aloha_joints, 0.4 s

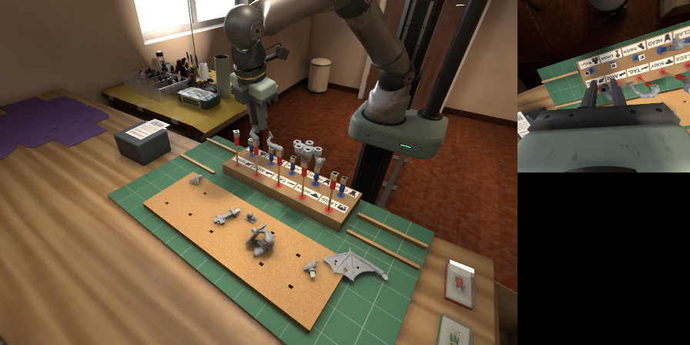R joints 27 45 18 58 -15 91 4, 609 -207 175, -21 1 -98, 27 96 -5, 24. Torso joints 449. Base. Camera 1122 138 491, -66 -44 -61, -56 83 0
[0.478, 0.780, 0.312, 1.005, -0.258, 1.594, 0.072, 0.22, 0.449, 0.000, 0.000, 0.000]

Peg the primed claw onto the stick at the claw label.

[0.467, 0.788, 0.309, 0.941, -0.257, 1.648, 0.066, 0.22, 0.448, 0.000, 0.000, 0.000]
